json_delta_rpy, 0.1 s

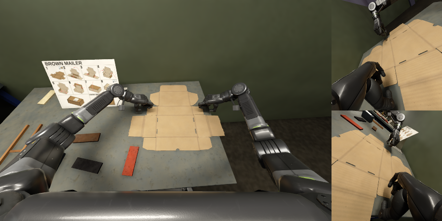R 512 -260 36, 2 10 -99, 25 96 10, 26, tips 16 18 106, 17 75 108, 6 43 74, -10 40 66, -22 39 60. L 514 135 35, 2 -10 -99, -26 96 -10, 25, tips 16 -19 106, 16 -75 108, 6 -44 74, -10 -40 66, -22 -39 60. Base. Head 0 52. Camera 81 0 616, 59 0 -81, 0 -100 0

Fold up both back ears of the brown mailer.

{"right": {"position": {"x": 2.2, "y": 1.6, "z": 0.0}}, "left": {"position": {"x": 2.1, "y": -1.7, "z": 0.1}, "grip": 0.27}}
